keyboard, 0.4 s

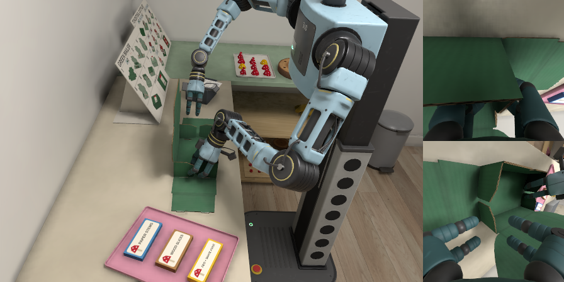R -39 705 1101, -8 76 -64, 6 -64 -77, 41, tips 19 -29 113, 19 29 113, -19 29 113, -19 -29 113. L -16 774 855, -43 90 -9, 4 -8 -100, 0, tips 18 5 129, 19 -8 127, -19 -5 130, -19 8 130. Base. Camera 1558, 3 60 80, 100 -5 0

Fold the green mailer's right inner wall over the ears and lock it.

R> d14 f32 w74 l2
